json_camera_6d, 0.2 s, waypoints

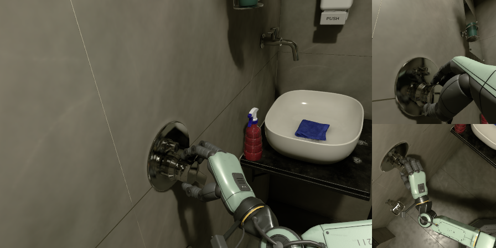R 5 111 626, -65 9 75, 5 -98 17, 48, tips 19 23 149, 27 91 150, 5 90 150, -16 83 145. Camera 1440, -11 -85 -51
{"arm": {"position": [0.005, 0.111, 0.626], "rotation": [-0.758, -0.149, -0.635, 0.053, -0.984, 0.167], "gripper": 0.048, "thumb": [0.019, 0.023, 0.149], "index": [0.027, 0.091, 0.150], "middle": [0.005, 0.090, 0.150], "ring": [-0.016, 0.083, 0.145]}}

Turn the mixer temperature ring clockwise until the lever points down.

{"arm": {"position": [0.006, 0.110, 0.627], "rotation": [-0.728, -0.287, -0.622, 0.115, -0.946, 0.302], "gripper": 0.034, "thumb": [0.021, 0.050, 0.142], "index": [0.027, 0.073, 0.147], "middle": [0.005, 0.079, 0.147], "ring": [-0.016, 0.083, 0.145]}}
